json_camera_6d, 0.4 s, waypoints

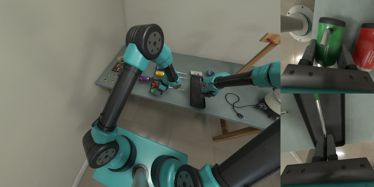R 479 14 717, 4 49 87, 95 24 -18, 5. L 146 -20 799, -39 59 70, 27 -66 70, 49. Camera 1490, 0 -57 -82
{"right": {"position": [0.479, 0.014, 0.717], "rotation": [0.296, -0.840, 0.455, 0.955, 0.241, -0.176], "gripper": 0.005}, "left": {"position": [0.146, -0.020, 0.799], "rotation": [-0.880, -0.465, -0.097, 0.270, -0.657, 0.704], "gripper": 0.049}}

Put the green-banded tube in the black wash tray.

{"right": {"position": [0.479, 0.014, 0.717], "rotation": [0.296, -0.840, 0.454, 0.955, 0.241, -0.175], "gripper": 0.000}, "left": {"position": [0.146, -0.011, 0.810], "rotation": [-0.883, -0.461, -0.090, 0.272, -0.658, 0.702], "gripper": 0.063}}
